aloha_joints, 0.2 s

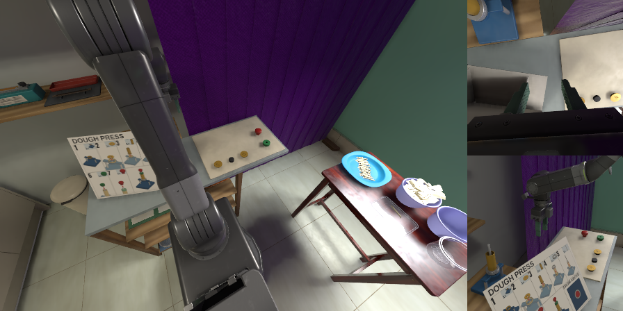R joints -3 33 75 0 70 6, 589 -40 262, 3 1 -100, -6 -100 -1, 54. Torso joints 500. Base. Camera -101 -33 715, 56 -27 -79, -44 -90 0
[-0.046, 0.579, 1.313, 0.005, 1.220, 0.099, 0.49, 0.500, 0.000, 0.000, 0.000]

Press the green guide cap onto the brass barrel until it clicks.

[0.040, 0.574, 1.383, 0.003, 1.180, 0.013, 0.50, 0.500, 0.000, 0.000, 0.000]
